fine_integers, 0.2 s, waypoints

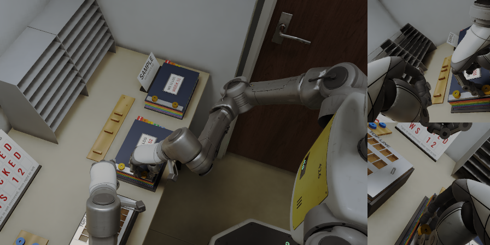R 555 -9 68, 0 -1 -100, 100 8 0, 15, tips 16 34 134, 26 66 135, 6 64 135, -11 47 60. L 618 90 160, 13 -23 -96, -49 83 -27, 0, tips 25 -69 94, 24 -58 110, 6 -43 69, -11 -41 63. Base. Camera 346 483 1128, 12 -56 -82, -95 -31 8
55526,-907,6811,21301,23060,-82,1516,1576,3375,13438,2618,6580,13542,607,6443,13512,-1062,4685,6017,61818,9002,16045,-7965,29418,-4031,0,2531,-6909,9398,2386,-5813,11025,584,-4329,6932,-1090,-4106,6304,0,0,0

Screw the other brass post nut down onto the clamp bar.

55543,-920,6949,15113,27540,-88,1554,1578,3334,13386,2643,6711,13538,681,6516,13502,-1062,4693,6020,61803,9028,16054,-7967,29420,-4031,0,2429,-6490,10285,2301,-5013,7539,590,-4311,6930,-1088,-4108,6295,-9,-5,0
